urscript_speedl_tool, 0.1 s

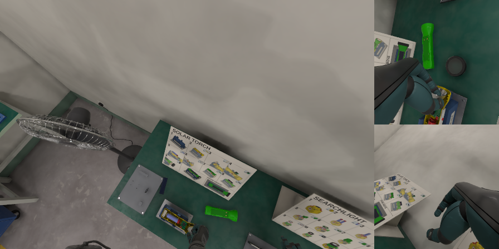R 386 791 -200, -19 64 74, -24 -76 60, 17, tips 15 24 124, 15 69 125, 6 44 75, -10 40 66. L 17 889 -188, -53 85 7, -77 -44 -47, 0, tips 15 -36 124, 16 -56 126, 6 -45 65, -10 -42 58. Base. Head 6 69. Camera 1790, 0 93 36, 100 0 0

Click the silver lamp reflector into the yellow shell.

speedl(in_tool([0.000, 0.000, 0.000, 0.00, 0.00, 0.00]), a=5) # right
rq_move(210) # right
set_thumb([0.000, 0.000, 0.000]) # right
set_index([0.000, 0.000, 0.000]) # right
set_middle([0.000, 0.000, 0.000]) # right
set_ring([0.000, 0.000, 0.000]) # right
speedl(in_tool([0.000, 0.000, 0.000, 0.00, 0.00, 0.00]), a=5) # left
rq_move(246) # left
set_thumb([0.000, -0.010, 0.007]) # left
set_index([0.000, -0.017, 0.004]) # left
set_middle([0.000, 0.010, 0.031]) # left
set_ring([0.000, 0.003, 0.023]) # left
set_base([0.000, 0.000, 0.00])
set_head([0.00, 0.00])
